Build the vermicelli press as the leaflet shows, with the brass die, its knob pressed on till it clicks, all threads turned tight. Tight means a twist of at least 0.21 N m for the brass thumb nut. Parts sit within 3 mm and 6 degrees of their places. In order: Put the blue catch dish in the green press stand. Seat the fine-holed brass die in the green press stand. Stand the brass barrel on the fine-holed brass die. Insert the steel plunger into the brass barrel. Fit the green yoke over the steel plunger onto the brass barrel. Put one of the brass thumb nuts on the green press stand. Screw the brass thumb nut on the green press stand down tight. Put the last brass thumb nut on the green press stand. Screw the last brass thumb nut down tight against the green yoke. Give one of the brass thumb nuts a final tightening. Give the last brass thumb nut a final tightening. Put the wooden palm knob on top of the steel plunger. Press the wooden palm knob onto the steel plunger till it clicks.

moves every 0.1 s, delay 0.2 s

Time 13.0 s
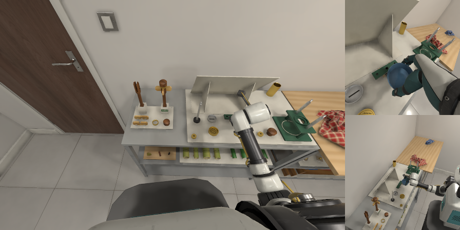C552 R591646357487596526590500544083t515497625i524596625m506595625r490541557l478541552e575625257

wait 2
B499498501
B497496503
B494492505
B491488507
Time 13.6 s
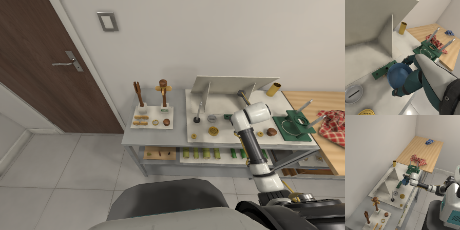C552 R592646357487596526590500544083t515497625i524596625m506595625r490542556l478542551e576625256

R500498498 B488484509
B486481512
B484478514
B482476515
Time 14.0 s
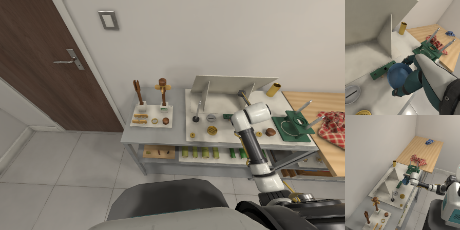C552 R592646357487596526590500544083t515497625i524596625m506595625r490542556l478542551e577625256

B480473517
B479470519
B477468520
B475465521
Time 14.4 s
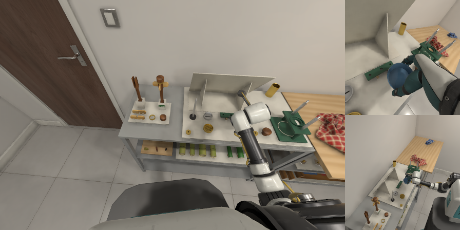C552 R592646357487596526590500544083t515497625i524596625m506595625r490542556l478542551e576625256

B474464522
B474462523
B473462524
B472461524
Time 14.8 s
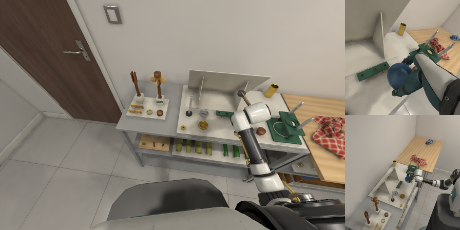C552 R592646357487596526590500544083t515497625i524596625m506595625r490542556l478542551e576625256

B472461524
B472460524
B472460524
B472461524
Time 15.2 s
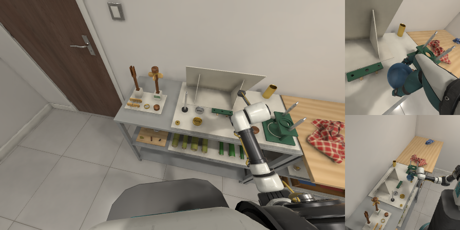C552 R592646357487596526590500544083t515497625i524596625m506595625r490542556l478542551e576625257

B473462524
B474463523
B474464522
B475466521
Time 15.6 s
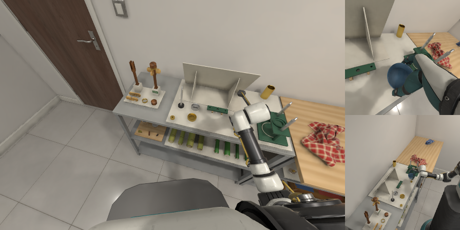C552 R591646357487596526590500544083t515497625i524596625m506595625r490542556l478542551e575625257

B477469520
B479471518
B481473516
B483476514
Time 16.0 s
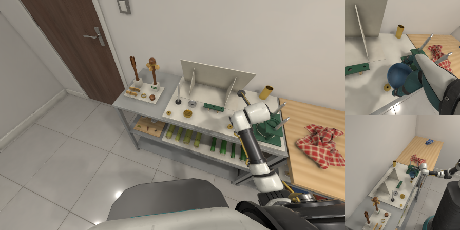C552 R591646358487596526590500544083t515497625i524596625m506595625r490542556l478542551e575625257

B485480513
B487483511
B490486509
B492489507
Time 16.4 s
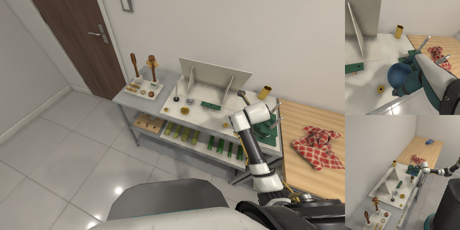C552 R591646357487596526590500544083t515497625i524596625m506595625r490542556l478542551e575625257

B495492505
hold
hold
hold
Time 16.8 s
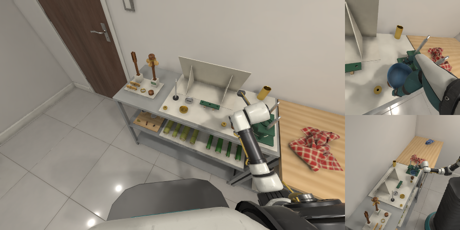C552 R591646357487596526590500544083t515497625i524596625m506595625r490542556l478542551e575625257

hold
hold
hold
R504494506500497500500t500521501m501492500r499501500
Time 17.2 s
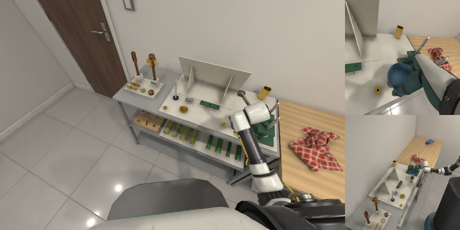C552 R591646357487596526590500544083t515497625i524596625m506595625r490542556l478542551e576625256

R508489514500494500500
R516482526500491500500
R523478534500488500500
R530473538500487500500
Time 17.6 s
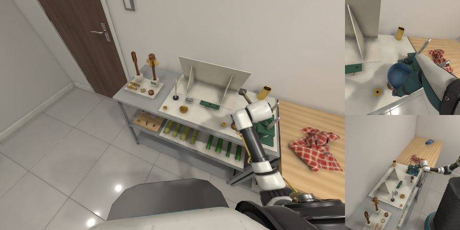C552 R593644360486596526588500547083t514498625i524596625m506595625r490543556l478542551e578624259

R534472538500487500500
R538472536501489500500
R541474532501490499500
R546478525501492499500
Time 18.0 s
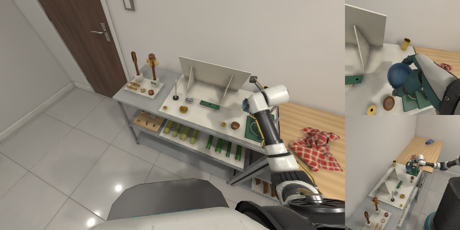C552 R604635374482596522579501562083t514498625i524596625m506595625r489543556l478542551e586614271

R551482519501493499500
R555489508500495500500
R555497498500497500500t502520501
R553507486501498499500
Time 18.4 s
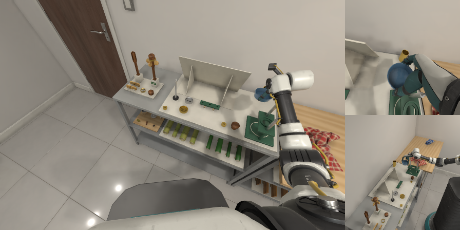C552 R623627385479596520571500571083t514498625i524596625m506595625r489543556l478542551e591602283

R548514477501498499500
R542522468500498499500
R534526463500497499500
R525531459500496499500
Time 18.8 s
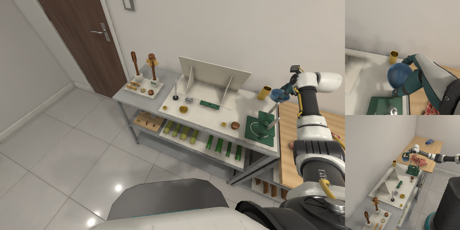C552 R645630381478596519567500574083t515498625i524596625m506595625r489543556l478542551e597593284

R517532456500494500500
R507534454500492500500
R498533455500489500500
R487531458500486500500
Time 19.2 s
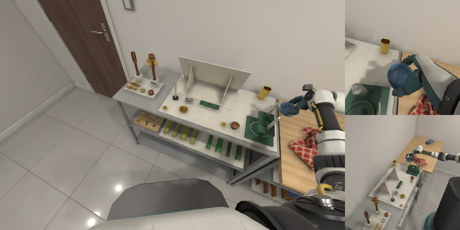C552 R656642366478596518563500578083t515498625i524596625m506595625r489543556l478542551e605592271

R480527463500485500500
R479519474500488500500
R484510484500492500500
R490503493
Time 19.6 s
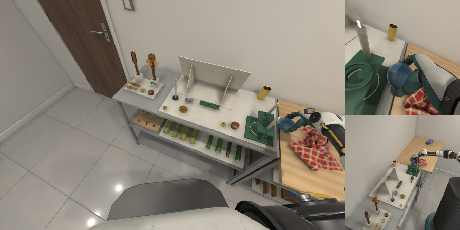C552 R652656350475596514548500588083t515498625i524596625m506595625r489543556l478542551e612587255

hold
hold
hold
R499497499500499500500
